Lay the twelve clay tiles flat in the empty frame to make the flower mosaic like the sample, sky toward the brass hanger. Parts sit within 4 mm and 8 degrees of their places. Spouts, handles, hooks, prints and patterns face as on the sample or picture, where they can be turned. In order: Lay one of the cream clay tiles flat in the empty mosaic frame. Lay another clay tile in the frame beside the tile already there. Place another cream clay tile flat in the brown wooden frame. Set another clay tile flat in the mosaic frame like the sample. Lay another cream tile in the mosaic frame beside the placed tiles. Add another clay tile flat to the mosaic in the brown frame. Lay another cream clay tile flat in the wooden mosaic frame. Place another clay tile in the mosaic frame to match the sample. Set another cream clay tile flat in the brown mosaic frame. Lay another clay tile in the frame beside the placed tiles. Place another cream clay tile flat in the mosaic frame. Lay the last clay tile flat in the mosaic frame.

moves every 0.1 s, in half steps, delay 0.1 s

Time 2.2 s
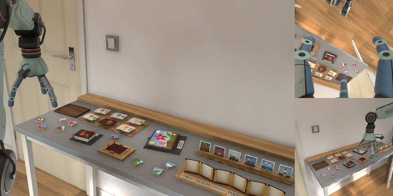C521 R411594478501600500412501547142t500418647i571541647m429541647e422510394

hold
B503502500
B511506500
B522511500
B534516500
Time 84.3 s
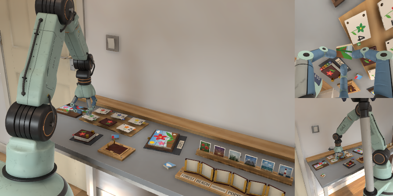C521 R431643563501600500599499512038t500472633i524515632m478512632e426522498

R428510592501448502500
R430520591501448502500
R440532578501454502500
R451540563501464502500
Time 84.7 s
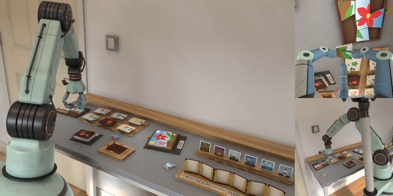C521 R417646580500600499590500544038t500472634i524515632m478512632e422529509

R466534544503476500500
R482522525503486500500
R492510512501492502500
hold
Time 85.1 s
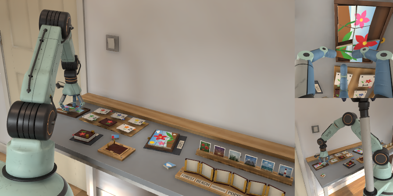C521 R411652588500600500581500558038t500472634i524515632m478512632e419537519

hold
hold
hold
R502508499500502500500
R503514500
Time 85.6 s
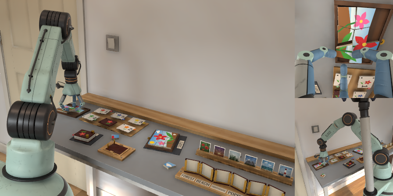C521 R411652588500600500581500559038t500472634i524515632m478512632e419537519

R501514502
R498512501
R497506503
R495502504
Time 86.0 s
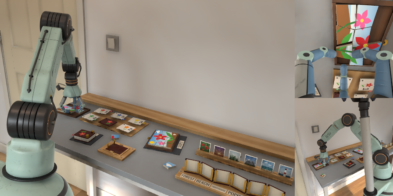C521 R411655588500600500581500558038t500472634i524515632m478512632e419539521

R497502505
R497502505
R498504501
R499506498t500502499i499497499
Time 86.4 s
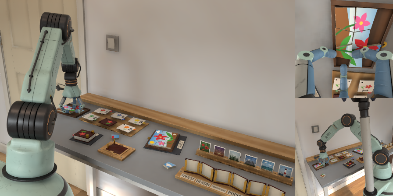C521 R410656589500600500581500558038t500472634i524515632m478512632e418539521

Rt500501500i500499500
Rt500499500i501501500m499501500
Rt500496500i503502500m497502500
Ri503502501m496502500
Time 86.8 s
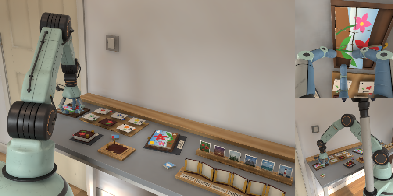C521 R410656589500600500581500558039t500472634i525515632m478513632e418539521

Ri502501500m496502500
Rt500499499m497502501
hold
hold
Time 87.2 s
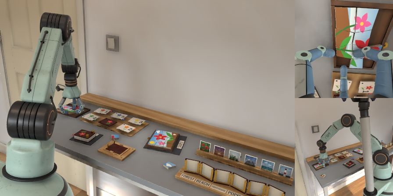C521 R410656589500600500581500558047t500468633i527516633m473515632e418539521

hold
R500488500
R502476499
R508462494500498500500
R517458486500496500500
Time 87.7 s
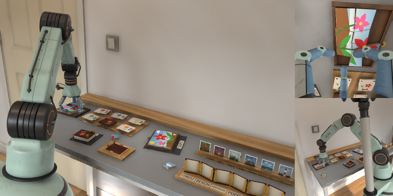C521 R410654589500600500582500558047t500468633i527516633m473516633e418538520

R533468471500492500500
R548484458500490500500
R567496440500486500500
R579500430500480500500
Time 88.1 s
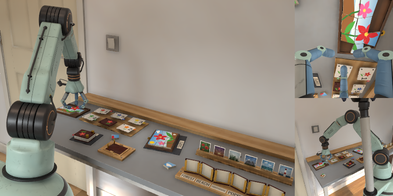C521 R419647581500600500577500563047t500468633i527516633m473516633e423530511

R586500422499478498500
R587500421499480498500
R589500419499480498500
R589500422499480498500
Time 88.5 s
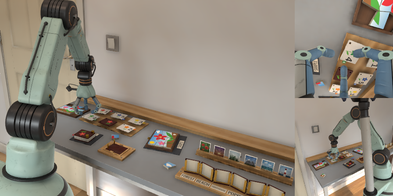C521 R435647566499600500568500573047t500468633i527516633m473516633e428525503

R589500422499478498500
R589500422499478498500
R589500419499480498500
R587500421500480497500
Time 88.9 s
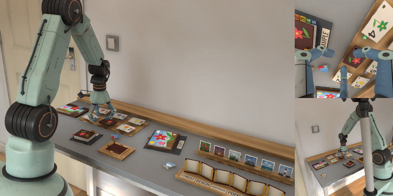C521 R454647549499600500555500583047t500468633i527516633m473516633e433521494

R590500421499478498500
R590498421499478498500
R589500422499480498500
R590500421499480498500
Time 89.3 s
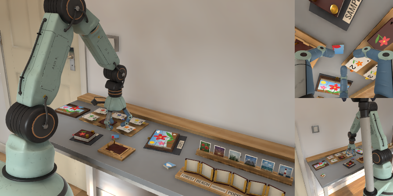C521 R476647529499600501540500592047t500468633i527516633m473516633e439519486

R592500420499478498500
R589502422499478498500
R590502421499480498500
R592500420499480498500
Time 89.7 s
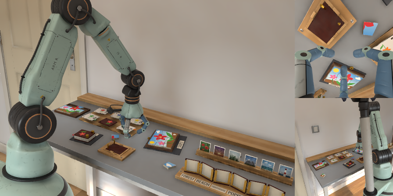C521 R493647514499600501526500596047t500468633i527516633m473516633e444519483

R590500421499478498500
R592500422497478497500
R590502421499478498500
R587506423499480498500
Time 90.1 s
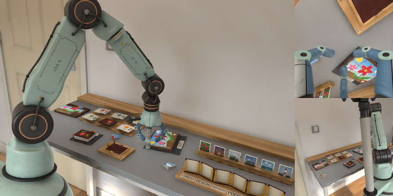C521 R514647494499600500509500600047t500468633i527516633m473516633e457523479

R576516435499484498500
R561526448499486498500
R540526464499490498500
R525520480499494498500
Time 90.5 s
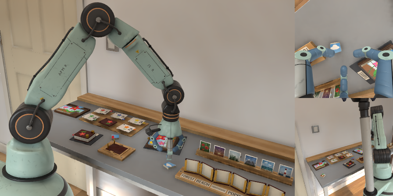C521 R528650482499600501498499600047t500468633i527516633m473516633e466528476

R512510490
hold
hold
hold
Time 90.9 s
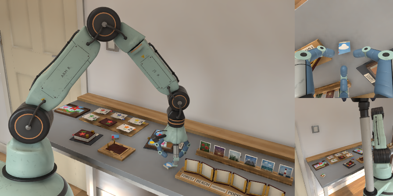C521 R532653479499600500495500600047t500468633i527516633m473516633e469530475

R500506503t500501500i498499499m502499499
R498514501500498500500t500502500i497498499m503498499
R498522501t500501500i499499500m501499500
R498526501500498500500t500501499i498498499m502499499
